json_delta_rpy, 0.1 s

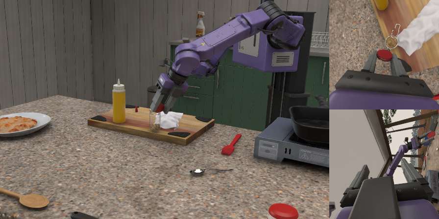R 460 38 278, 45 77 46, 23 40 -89, 94. L 666 405 125, 35 -30 -89, -93 -25 -28, 40. Camera 991 1612 470, -26 -93 -27, -96 27 2

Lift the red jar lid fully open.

{"left": {"grip": 0.57}}
